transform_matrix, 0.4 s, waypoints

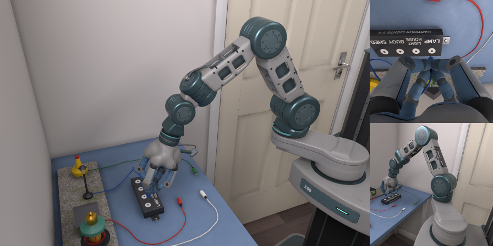R 565 -285 94, 36 -6 -93, 80 54 27, 4, tips 0 -10 157, 9 0 157, 0 13 157, -14 0 158. Camera 881 338 699, -50 -72 -48, -82 57 1
matrix: -0.490 0.795 0.356 0.565 0.836 0.544 -0.064 -0.285 -0.245 0.267 -0.932 0.094; gripper: 0.004; thumb: 0.000 -0.010 0.157; index: 0.009 0.000 0.157; middle: 0.000 0.013 0.157; ring: -0.014 0.000 0.158

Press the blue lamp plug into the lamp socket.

matrix: -0.497 0.791 0.356 0.572 0.829 0.554 -0.075 -0.286 -0.256 0.258 -0.932 0.092; gripper: 0.000; thumb: 0.000 -0.005 0.155; index: 0.000 0.000 0.153; middle: 0.000 0.004 0.153; ring: -0.005 0.000 0.154
